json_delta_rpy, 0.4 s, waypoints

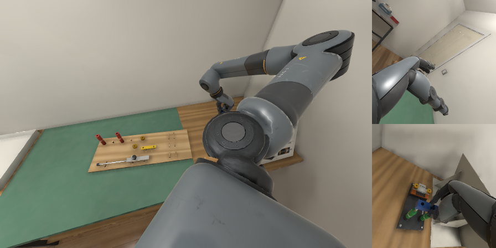R 209 -624 1002, 0 -1 -100, -88 -48 1, 3, tips 17 32 124, 24 58 125, 6 45 63, -14 43 56. L 486 277 1347, 74 -67 -2, -66 -74 11, 96, tips 17 13 122, 29 -106 123, 6 -107 125, -18 -107 121. Base. Head -57 48. Camera 94 -66 1478, 37 -56 -74, -83 -55 0

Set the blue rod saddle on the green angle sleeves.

{"right": {"position": {"x": -1.2, "y": 0.0, "z": -5.2}, "rotation": {"roll": -0.3, "pitch": 0.5, "yaw": 1.7}, "grip": 0.00, "thumb": {"thumb_x": 4.0, "thumb_y": 13.4, "thumb_z": -3.6}, "index": {"index_x": -1.0, "index_y": -14.0, "index_z": -5.2}, "middle": {"middle_x": 0.0, "middle_y": 0.1, "middle_z": 0.0}, "ring": {"ring_x": 0.2, "ring_y": -0.4, "ring_z": 0.4}}, "left": {"position": {"x": 0.1, "y": 0.3, "z": 0.1}}, "head": {"pan": 0.1, "tilt": 0.0}}
